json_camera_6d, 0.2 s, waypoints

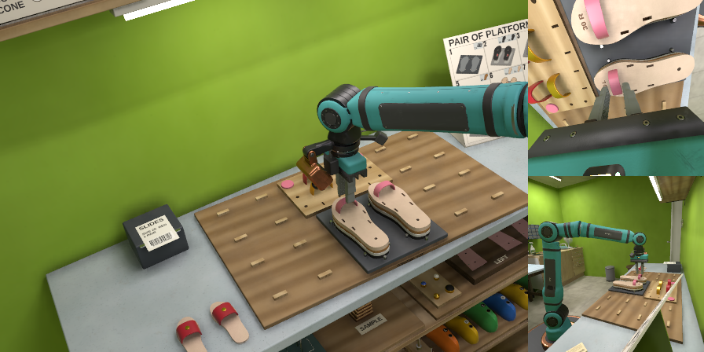R 189 40 1310, 12 81 58, 41 49 -77, 24. Camera 1746, -13 -80 -58
{"arm": {"position": [0.189, 0.040, 1.310], "rotation": [0.902, -0.331, 0.276, 0.414, 0.490, -0.767], "gripper": 0.024}}

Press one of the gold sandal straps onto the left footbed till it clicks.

{"arm": {"position": [0.181, 0.025, 1.325], "rotation": [0.898, -0.343, 0.277, 0.422, 0.486, -0.765], "gripper": 0.034}}
